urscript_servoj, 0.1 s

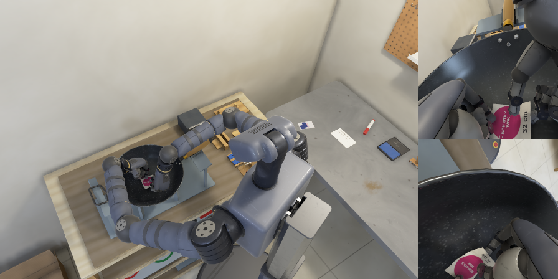R joints 70 13 -90 89 -110 62 83, 520 77 144, 68 22 -70, -73 32 -61, 5, tips 15 33 124, 15 61 126, 6 44 74, -10 40 66, -21 40 59. L joints 61 21 -66 57 99 -72 -51, 578 69 129, -25 -6 -97, -20 98 -1, 0, tips 21 -44 80, 17 -50 125, 6 -44 74, -10 -40 66, -22 -39 60. Torso joints 772. Base. Camera -168 549 1478, 39 -49 -78, -77 -64 2
servoj([1.2242, 0.2347, -1.5746, 1.5578, -1.9272, 1.0868, 1.4563]) # right
rq_move(242) # right
set_thumb([0.015, 0.033, 0.124]) # right
set_index([0.015, 0.061, 0.126]) # right
set_middle([0.006, 0.044, 0.074]) # right
set_ring([-0.010, 0.040, 0.066]) # right
set_little([-0.021, 0.040, 0.059]) # right
servoj([1.0613, 0.3733, -1.1434, 0.9929, 1.7260, -1.2480, -0.8868]) # left
rq_move(255) # left
set_thumb([0.021, -0.044, 0.080]) # left
set_index([0.017, -0.050, 0.125]) # left
set_middle([0.006, -0.044, 0.074]) # left
set_ring([-0.010, -0.040, 0.066]) # left
set_little([-0.022, -0.039, 0.060]) # left
set_torso([0.772])
set_base([0.000, 0.000, 0.0000])

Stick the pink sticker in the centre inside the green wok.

servoj([1.2241, 0.2335, -1.5747, 1.5614, -1.9284, 1.0895, 1.4616]) # right
rq_move(244) # right
set_little([-0.022, 0.040, 0.059]) # right
servoj([1.0566, 0.3656, -1.1475, 0.9757, 1.7231, -1.2469, -0.8955]) # left
set_index([0.015, -0.058, 0.128]) # left
set_base([0.000, 0.000, 0.0002])
